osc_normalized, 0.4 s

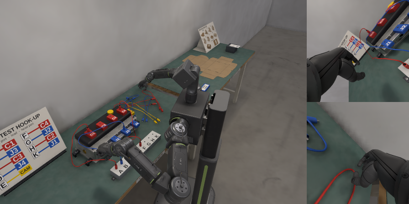R 600 -558 10, 0 1 -100, 98 -18 0, 9, tips 14 24 90, 15 54 91, 5 37 58, -9 35 52, -18 34 47. L 380 428 236, 30 11 -95, -92 29 -26, 14, tips 12 -21 104, 13 -59 105, 5 -36 62, -8 -34 56, -18 -33 50. Base. Camera -135 1075 1137, 29 -76 -58, -93 -36 1

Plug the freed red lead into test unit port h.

[0.001, -0.002, 0.007, 0.001, 0.003, 0.002, 0.53, 0.000, 0.000, -0.010, 0.000, 0.007, 0.000, 0.001, -0.002, 0.007, 0.000, -0.002, 0.009, 0.001, -0.004, 0.013, -0.002, 0.000, 0.001, 0.000, 0.000, 0.000, 0.64, 0.000, 0.000, 0.000, 0.000, 0.000, 0.000, 0.000, 0.000, 0.000, 0.000, 0.000, 0.000, 0.000, 0.000, 0.000, 0.000, 0.000, 0.000]
